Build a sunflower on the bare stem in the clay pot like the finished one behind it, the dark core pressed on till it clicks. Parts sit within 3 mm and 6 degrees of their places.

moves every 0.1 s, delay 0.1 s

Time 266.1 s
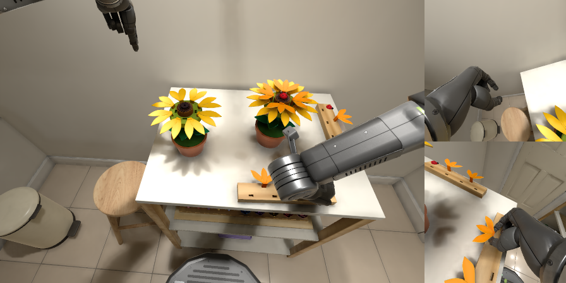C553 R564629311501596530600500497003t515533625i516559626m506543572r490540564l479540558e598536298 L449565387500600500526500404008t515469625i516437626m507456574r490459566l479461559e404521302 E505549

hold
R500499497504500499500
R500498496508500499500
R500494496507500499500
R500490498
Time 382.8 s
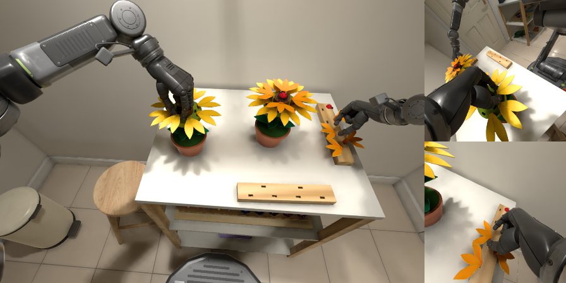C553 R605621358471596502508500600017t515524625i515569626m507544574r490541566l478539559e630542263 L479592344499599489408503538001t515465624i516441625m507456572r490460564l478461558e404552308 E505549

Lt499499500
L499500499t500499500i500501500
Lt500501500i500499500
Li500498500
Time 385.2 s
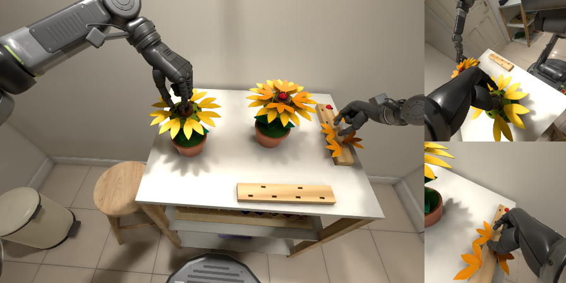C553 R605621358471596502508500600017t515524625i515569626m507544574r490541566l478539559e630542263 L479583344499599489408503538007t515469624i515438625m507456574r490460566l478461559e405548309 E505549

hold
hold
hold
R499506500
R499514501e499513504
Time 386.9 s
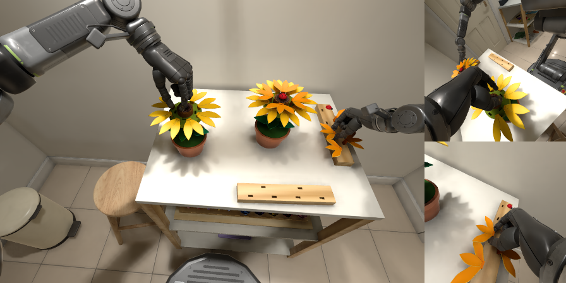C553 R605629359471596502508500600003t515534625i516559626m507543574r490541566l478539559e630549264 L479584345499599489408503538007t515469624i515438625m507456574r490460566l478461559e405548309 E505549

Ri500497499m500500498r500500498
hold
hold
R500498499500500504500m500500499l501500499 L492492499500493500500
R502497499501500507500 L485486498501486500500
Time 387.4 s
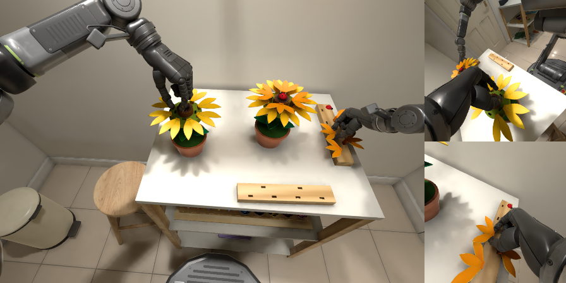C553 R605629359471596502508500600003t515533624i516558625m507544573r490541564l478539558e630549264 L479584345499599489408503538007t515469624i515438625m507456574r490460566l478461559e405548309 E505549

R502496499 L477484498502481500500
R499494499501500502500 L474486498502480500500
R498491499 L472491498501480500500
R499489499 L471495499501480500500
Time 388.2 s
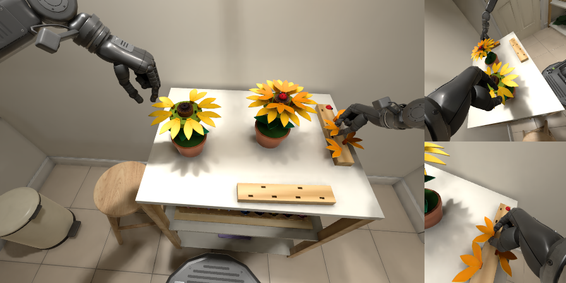C553 R606623359464593503507500600002t515533624i516557625m507544572r490541564l479539558e632550261 L460578344503600493401502487007t515469624i515438625m507456574r490460566l478461559e384546291 E505549

R497453496500487499500 L475512498501480501500
R493446493500485499500e502487494 L477515498501480501500
R486443490500484499500e501484496 L479518498501480501500
R481444488500483500500e500485498 L482520498501480501500e486502476
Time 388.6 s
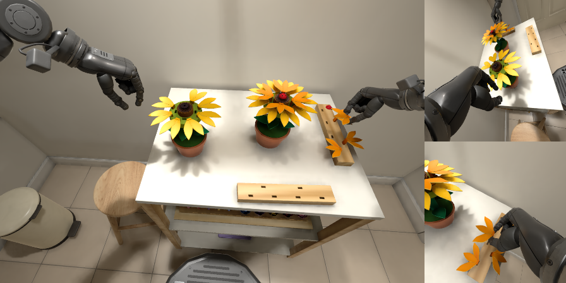C553 R604606357465594497491500600002t515533624i516557625m507544572r490541564l479539558e633546258 L450582344504600496409502460007t515469624i515438625m507456574r490460566l478461559e376548281 E505549

R475446487500483500500e499487499 L485522498502480501500
R470450486500483500500e497486503 L488523498502479502500
R464455484500483499500 L492525498501479502500
R459460484500483499500 L494526498500480501500
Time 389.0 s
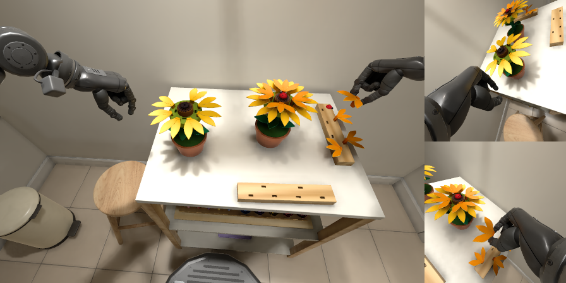C553 R595584352467594490468499595002t515533624i516557625m507544572r490541564l479539558e633540258 L444591344503600498424501435007t515469624i515438625m507456574r490460566l478461559e371548272 E505549

R455464484500483500500 L497527498500480501500
R452468485500483500500 L499527498501481502500
R449472485501483500500e490484514 L502526499501483501500
R447477486501483500500 L504525499501487501500
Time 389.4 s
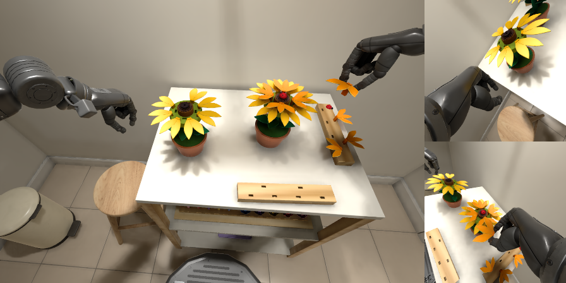C553 R578569345472594483446499584002t515533624i516557625m507544572r490541564l479539558e630535262 L442603343501600499445500417007t515469624i515438625m507456574r490460566l478461559e370551270 E505549

R445481488500484500500 L504522499500490501500
R444485489500484500500 L504519499500493501500
R442489491500483500500e479489527 L503511499
R442492492501483500500e475489530
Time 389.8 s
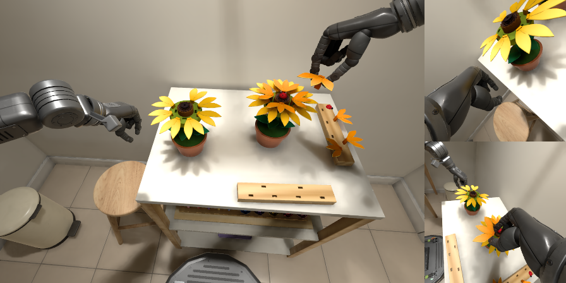C553 R556561340477595478428499570002t515533624i516557625m507544572r490541564l479539558e624530270 L444612343500600500458500409007t515469624i515438625m507456574r490460566l478461559e372553273 E505549

R442496494501484500500e472491531
R441499495501484500500e468494533
R442505497501484500500e463499536
R441507500501483500500e459500535
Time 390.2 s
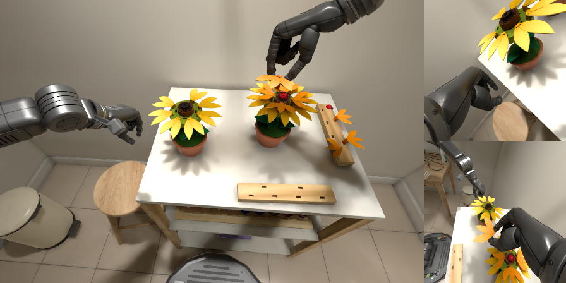C553 R532560338484595474414499551002t515533624i516557625m507544572r490541564l479539558e613526283 L444613343500600500459500409007t515469624i515438625m507456574r490460566l478461559e372554273 E505549

R442512502500483501500e455505535
R444515504501483501500e452508533
R447521506501484500500e450513530
R451523507501485500500e448515527
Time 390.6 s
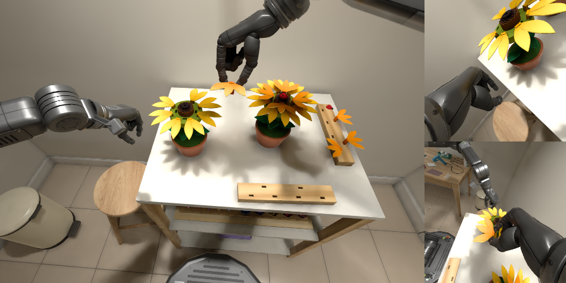C553 R509564339490595471404499529002t515533624i516557625m507544572r490541564l479539558e595527297 L444613343500600500459500409007t515469624i515438625m507456574r490460566l478461559e372554273 E505549

R457526508501487501500e450518523
R465527508501489501500
R473526508501492501500
R479524507501495500500
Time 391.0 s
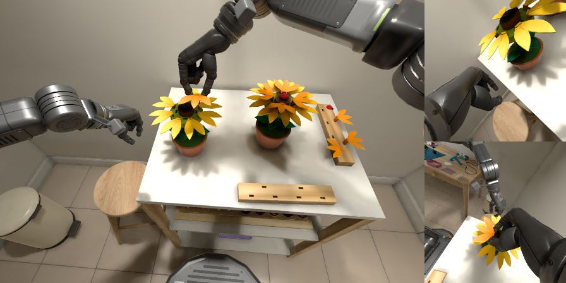C553 R491575342496595470400499510002t515533624i516557625m507544572r490541564l479539558e576534307 L444613343500600500459500409007t515469624i515438625m507456574r490460566l478461559e373554273 E505549

R486520505
R490517503
R494514502
R496510501
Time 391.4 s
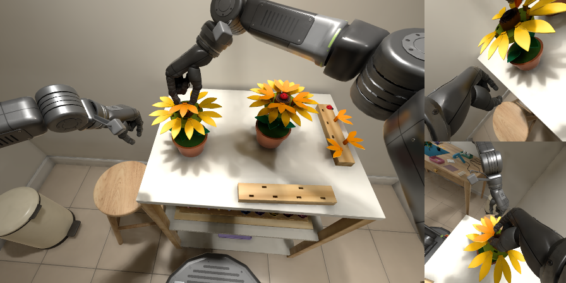C553 R484584345497595470400499505002t515533624i516557625m507544572r490541564l479539558e567541309 L444613343500600500459500409007t515469624i515438625m507456574r490460566l478461559e373554273 E505549

R498505500
hold
R501499499
hold
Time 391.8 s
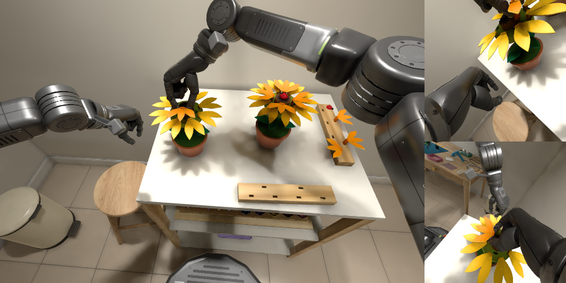C553 R482587346497596471400499505002t515533624i516557625m507544572r490541564l479539558e565542310 L444613343500600500459500409007t515469624i515438625m507456574r490460566l478461559e372554273 E505549

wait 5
R502499499 L502499499
hold
hold
hold
R502502499496500502500
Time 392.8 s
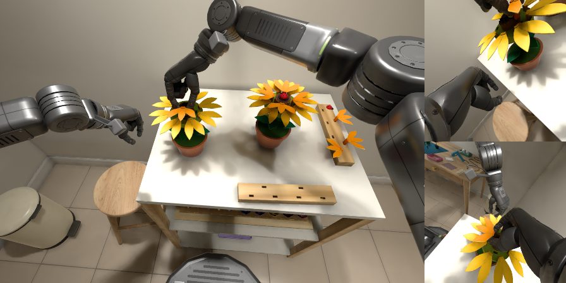C553 R482587346497596471400499505002t515533624i516557625m507544572r490541564l479539558e565542309 L445613343500600500459500409007t515469624i515438625m507456574r490460566l478461559e373554273 E505549

R503504500493501503500e496507501
R503503501
R501500502
R500499501
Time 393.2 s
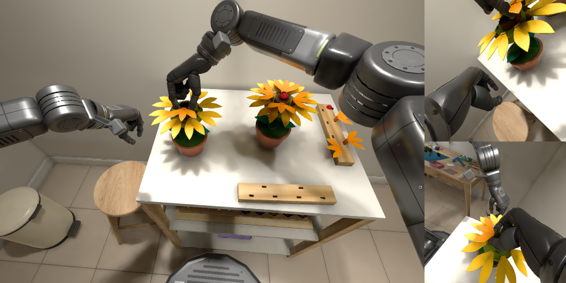C553 R483589346494593465400496506002t515533624i516557625m507544572r490541564l479539558e565544310 L445613343500600500459500409007t515469624i515438625m507456574r490460566l478461559e373554273 E505549

R501499501
L501498499
hold
R501500497
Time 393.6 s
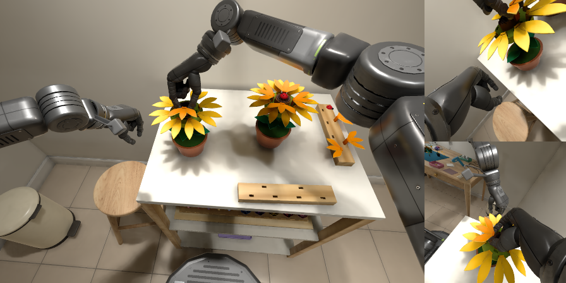C553 R483589347494593465400496506002t515533624i516557625m507544572r490541564l479539558e564544310 L445613343500600500459500409007t515469624i515438625m507456574r490460566l478461559e373554273 E505549

R500501495
R501502495
R501502497
hold
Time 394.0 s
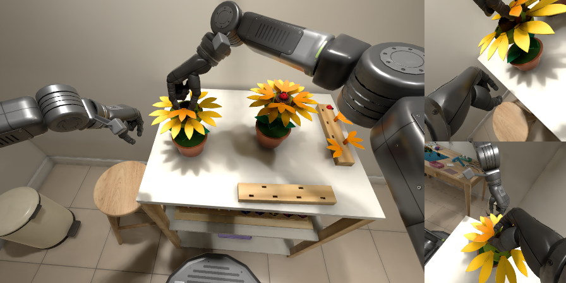C553 R483589346494593465400496506002t515533624i516557625m507544572r490541564l479539558e565545310 L445613343500600500459500409007t515469624i515438625m507456574r490460566l478461559e373554273 E505549

R501500499 L501499499
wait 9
R500499499
R499499499500501501500
hold
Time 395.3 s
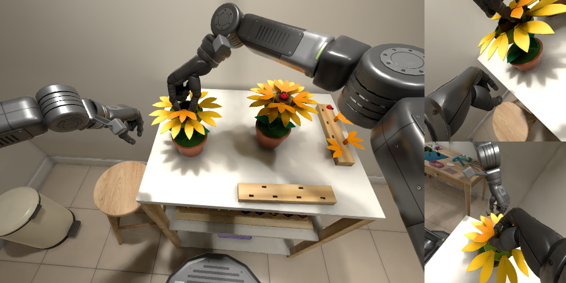C553 R483590346494593465400496506002t515533624i516557625m507544572r490541564l479539558e565545310 L445613343500600500459500409007t515469624i515438625m507456574r490460566l478461559e373554273 E505549

hold
hold
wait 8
R501500499
hold
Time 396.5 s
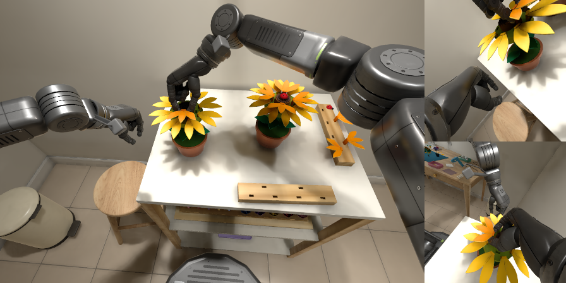C553 R482590346493593465400496507002t515533624i516557625m507544572r490541564l479539558e565545310 L445613343500600500459500409007t515469624i515438625m507456574r490460566l478461559e373554273 E505549

R501501499
hold
R501501498
R501501498
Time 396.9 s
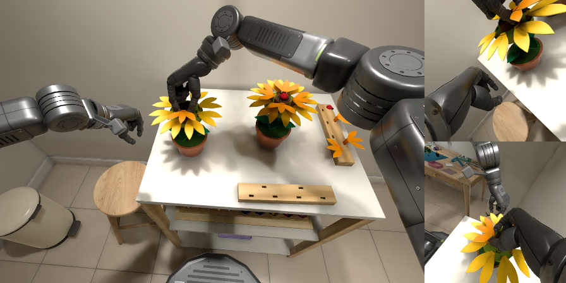C553 R482591346493593465400496507002t515533624i516557625m507544572r490541564l479539558e565546310 L445613343500600500459500409007t515469624i515438625m507456574r490460566l478461559e373554273 E505549

R501502499
R501501499
R501502499
hold
